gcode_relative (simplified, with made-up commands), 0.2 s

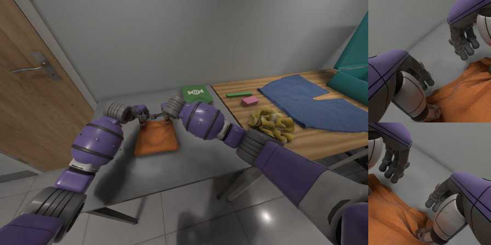R 643 -13 820, 14 8 -99, 99 8 14, 42, tips 15 19 124, 21 75 125, 4 75 125, -13 76 122. L 649 91 820, 13 -10 -99, -97 20 -14, 38, tips 15 -21 124, 21 -73 126, 4 -73 125, -13 -74 122. Base. Head -11 47. Camera 174 -16 1283, 67 -14 -73, -20 -98 0

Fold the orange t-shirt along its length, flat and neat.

T1 G91 G1 X3.2 Y0.5 Z2.0 A0.0 B-0.9 C0.0 S48.0
T1 M100 (thumb) -0.1 -3.4 0.0
T1 M100 (index) 0.0 1.3 0.0
T1 M100 (middle) 0.0 1.3 0.0
T1 M100 (ring) 0.0 1.0 0.0
T2 G91 G1 X2.8 Y-0.6 Z1.8 A0.0 B-0.6 C0.0 S43.3
T2 M100 (thumb) -0.1 2.0 0.0
T2 M100 (index) 0.0 -1.1 0.0
T2 M100 (middle) 0.0 -1.1 0.0
T2 M100 (ring) 0.0 -1.1 0.0
